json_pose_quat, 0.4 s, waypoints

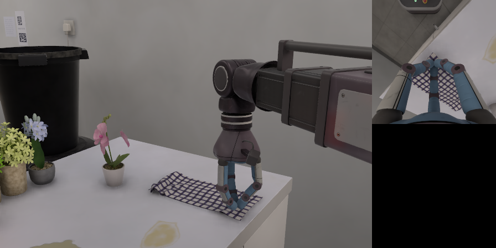R 554 144 1013, -10 0 -99, 50 87 -5, 1, tips 0 -8 147, 7 4 147, -7 4 147. Camera -77 369 1367, 94 -18 -28, -19 -98 0
{"arm": {"position": [0.554, 0.144, 1.013], "rotation": [0.049, -0.259, -0.965, 0.013], "gripper": 0.001, "thumb": [0.000, -0.008, 0.147], "index": [0.007, 0.004, 0.147], "middle": [-0.007, 0.004, 0.147]}}

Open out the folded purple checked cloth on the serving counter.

{"arm": {"position": [0.546, 0.144, 1.013], "rotation": [0.037, -0.259, -0.965, 0.008], "gripper": 0.035, "thumb": [0.000, -0.025, 0.147], "index": [0.022, 0.013, 0.147], "middle": [-0.022, 0.013, 0.147]}}
